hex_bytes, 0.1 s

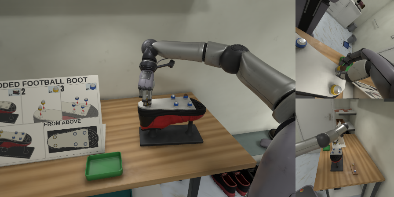R 2 325 592, 0 100 -1, -21 -1 -98, 13, tips 12 27 105, 20 51 105, 5 53 106, -8 36 47. Base. Camera 510, 0 47 89, 100 0 0

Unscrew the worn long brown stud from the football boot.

8008008007FE7FF9AAC268027DF80280380F7FF800812802800800800800800800
